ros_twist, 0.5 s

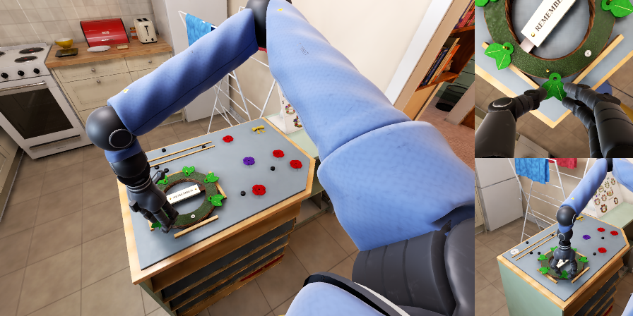R 556 11 88, 0 -1 -100, -79 -62 0, 28, tips 0 -24 177, 15 26 178, -15 27 179. Base. Camera 130 -42 682, 65 -35 -68, -48 -88 0

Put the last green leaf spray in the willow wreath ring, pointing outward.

twist: {linear: {x: 0.003, y: 0.004, z: -0.002}, angular: {x: 0.00, y: 0.00, z: 0.00}}
gripper: {position: 0.013}
thumb: {thumb_x: 0.000, thumb_y: 0.000, thumb_z: 0.000}
index: {index_x: 0.000, index_y: 0.000, index_z: 0.000}
middle: {middle_x: 0.000, middle_y: 0.000, middle_z: 0.000}
cmd_vel: {linear: {x: 0.000, y: 0.000}, angular: {z: 0.000}}
